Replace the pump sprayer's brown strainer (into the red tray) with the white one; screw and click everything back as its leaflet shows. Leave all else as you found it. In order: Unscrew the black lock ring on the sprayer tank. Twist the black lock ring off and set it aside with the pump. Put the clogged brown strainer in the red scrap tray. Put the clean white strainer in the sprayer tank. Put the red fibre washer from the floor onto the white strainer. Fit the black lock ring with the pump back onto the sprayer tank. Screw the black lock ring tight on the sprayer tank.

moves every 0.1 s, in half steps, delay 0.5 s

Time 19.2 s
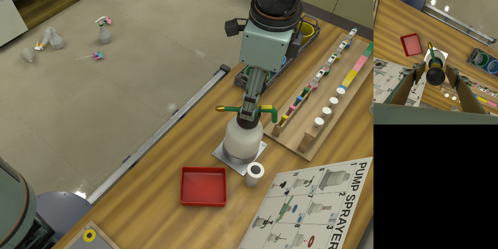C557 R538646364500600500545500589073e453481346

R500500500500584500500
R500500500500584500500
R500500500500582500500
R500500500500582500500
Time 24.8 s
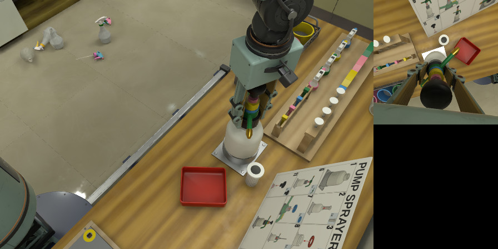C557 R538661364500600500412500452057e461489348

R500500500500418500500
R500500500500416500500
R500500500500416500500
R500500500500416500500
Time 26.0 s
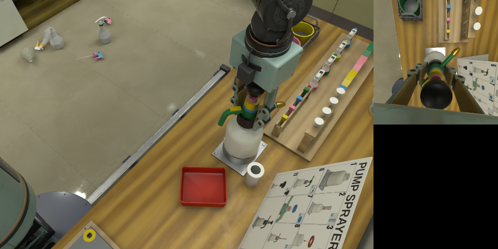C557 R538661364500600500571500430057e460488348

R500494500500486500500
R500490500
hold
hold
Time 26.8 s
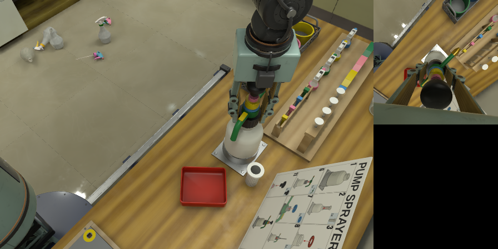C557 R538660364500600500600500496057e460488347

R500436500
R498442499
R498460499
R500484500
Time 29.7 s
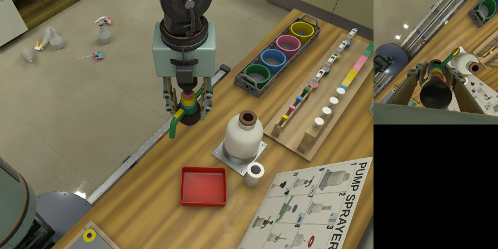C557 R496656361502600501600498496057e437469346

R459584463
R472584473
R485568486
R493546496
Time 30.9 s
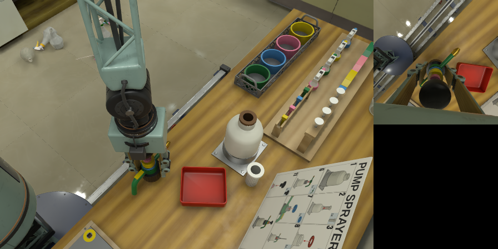C557 R471694340500600500600500496057e465491339

hold
hold
hold
hold
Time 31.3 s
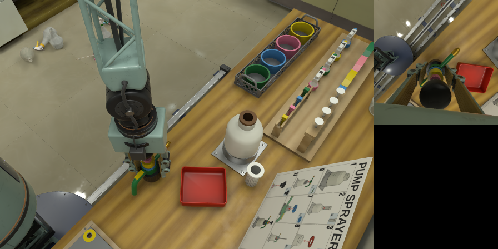C557 R471694340500600500600500496057e465491339

hold
R500500500500500500520
hold
hold
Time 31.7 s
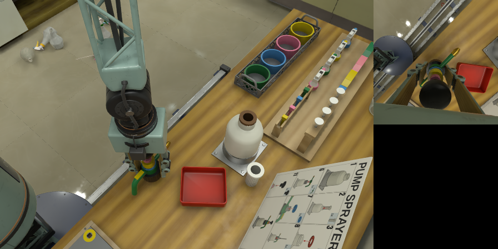C557 R471694340500600500600500496057e465491339

hold
hold
hold
hold
R500492500
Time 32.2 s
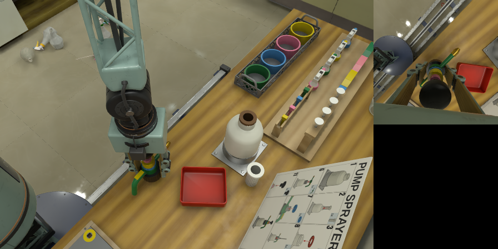C557 R471694340500600500600500496063e465491339

R500480500
R500456500
R500436500
R500418500
R500410500
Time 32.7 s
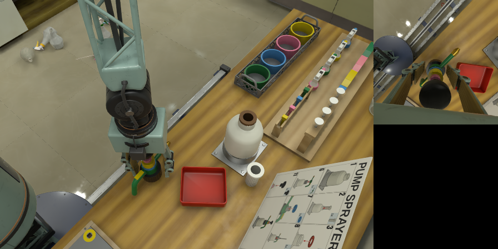C557 R471694340500600500600500496078e465491339

R500404500
R500402500
R500402500
R505406503501500503482
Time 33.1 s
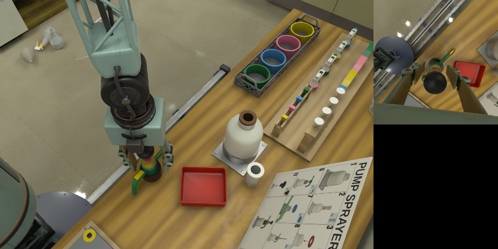C557 R471683340501600500600499496078e457483338

R537432513
R577462527
R603486535
R607494536
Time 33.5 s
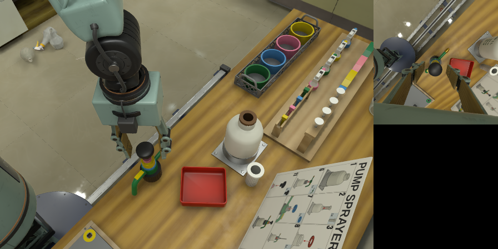C557 R471663340501600500600499496078e437467336

R605500535
R607504536
R606504538
R606506538500500496500
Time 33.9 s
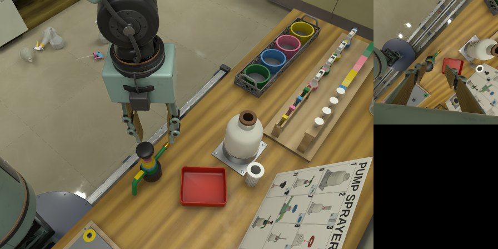C557 R481650344500600500600500496059e426460335

R606508538
R607512536
R601516534
R590518533
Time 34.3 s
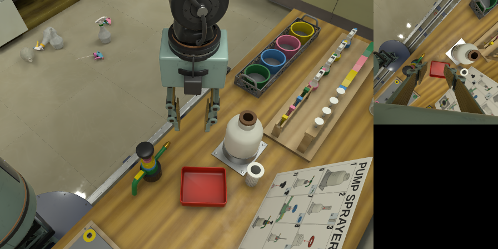C557 R503649352498600500600502496060e436467339

R565518524
R541516514
R518512504
R506504501
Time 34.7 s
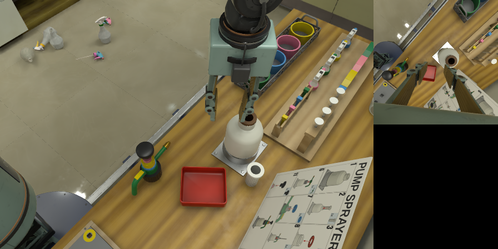C557 R525651359498600499600502496060e448477344

R500502500
hold
hold
hold
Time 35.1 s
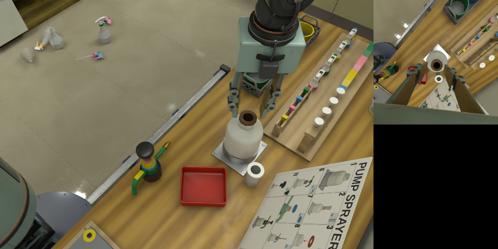C557 R537654364498600499600501496060e457485347

hold
R500508500
R500516500
R500524500
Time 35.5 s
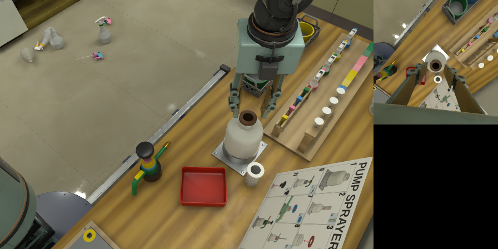C557 R538654364500600500600500496060e457485347

R500524500
R500522500
R500516500
hold
hold
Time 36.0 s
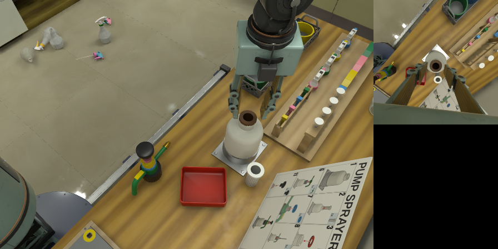C557 R538656364500600500600500496060e458486347

hold
R502500501500500500481
hold
hold
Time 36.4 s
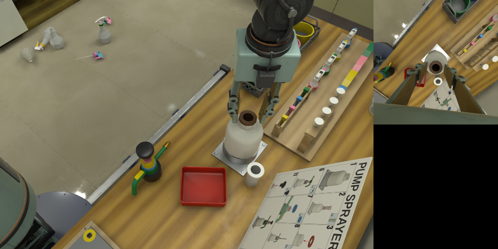C557 R538661364500600500600500496060e460488347

hold
hold
hold
hold
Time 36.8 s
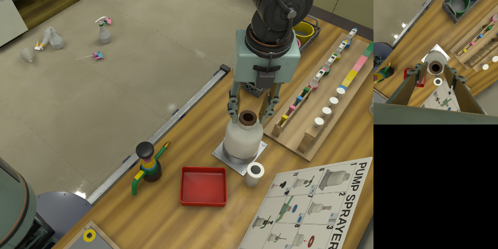C557 R538661364500600500600500496060e460488348

hold
R500490500
R500478500
R500456500
R500436500
R500426500
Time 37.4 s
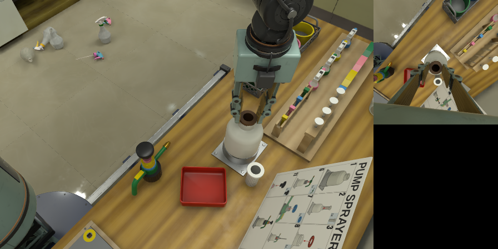C557 R538661364500600500600500496045e460488348

R500418500
R500418500
R496422495
R476438474
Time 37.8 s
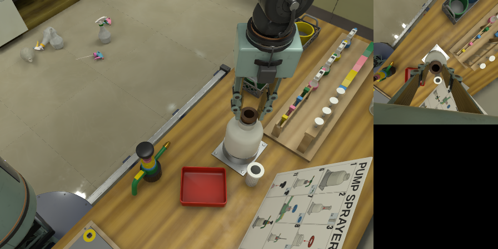C557 R538655364500600500600500496045e458486347

R454468448
R438500429
R434522424
R436542425
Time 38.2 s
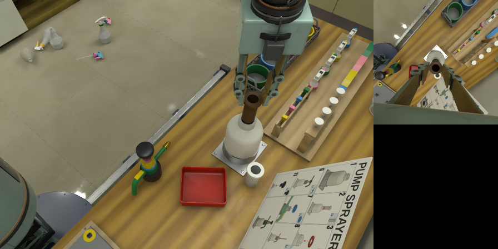C557 R538639364501600500600499496045e450479345

R438554429
R446568438
R453576447
R461588457
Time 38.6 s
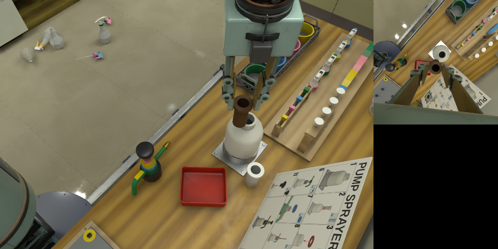C557 R528634352502600501600499496045e441471339

R468594464
R480592476
R488584485
R493562493
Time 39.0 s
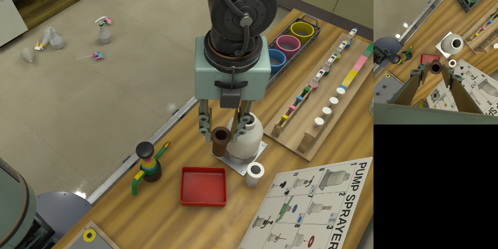C557 R516646338501600501600499496045e440469332

R497538498
R500516500
hold
hold
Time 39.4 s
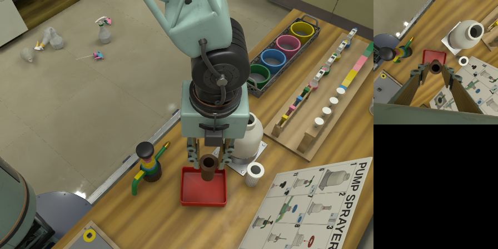C557 R510666331500600501600500496045e451477329

hold
R500508500
R500518500
R500534500
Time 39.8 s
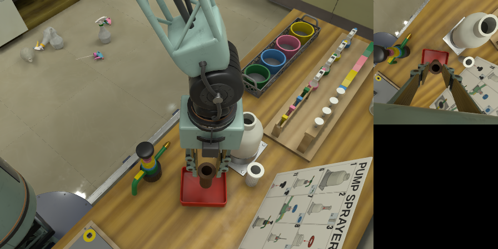C557 R509673331500600500600500496045e457483329

R500542500
R500538500
R500526500
R500516500
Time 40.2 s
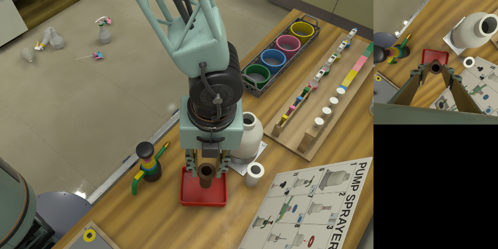C557 R509674331500600500600500496045e457483329

R498512499
R498508499
R500502500
hold
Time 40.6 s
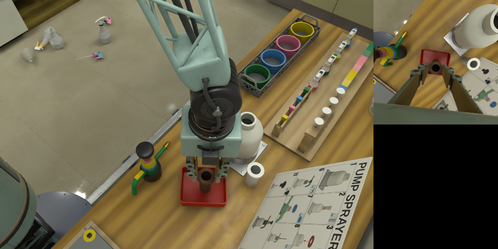C557 R509682331500600500600500496045e463488329

hold
R500500500500500500518
hold
hold
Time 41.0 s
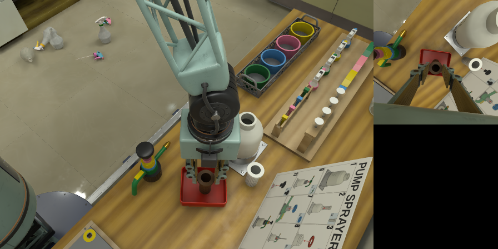C557 R509684331500600500600500496045e465490329

hold
hold
hold
R500494500
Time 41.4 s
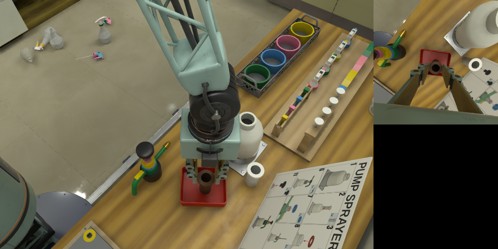C557 R509684331500600500600500496049e465490329

R500486500
R511476502
R532470506
R557470510
R581478513
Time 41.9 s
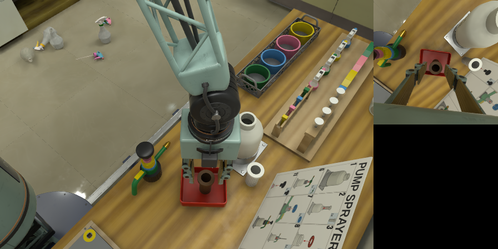C557 R509684331500600500600500496064e465490329

R594490516
R597496515
R590500514
R581504513
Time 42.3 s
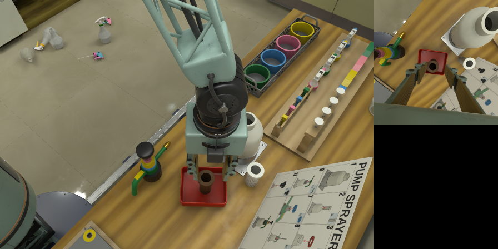C557 R514679332500600500600500496064e462488329

R562510510
R539512505
R521510501
hold
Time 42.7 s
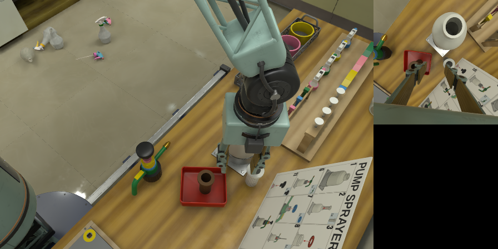C557 R533676335498600500600502496064e467493331

R502500501
hold
hold
hold
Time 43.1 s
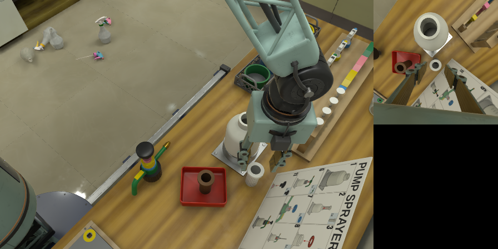C557 R544678337498600500600502496064e473500332

hold
hold
R496508500
R491516499
